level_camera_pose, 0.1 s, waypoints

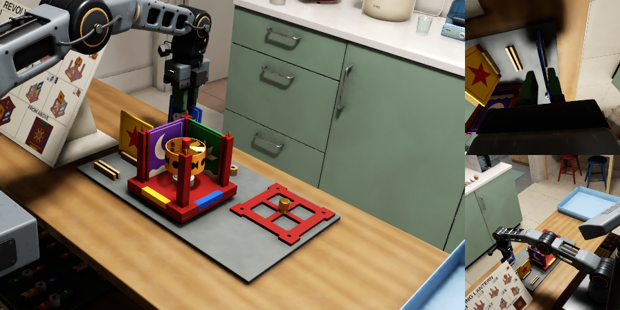R -60 538 1237, -1 100 0, 66 1 75, 21. Base. Camera 661, 5 47 88, 100 -10 0
R485634559499600500566501575021 B500500500

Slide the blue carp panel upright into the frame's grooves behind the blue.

R485636559499600501567500574000
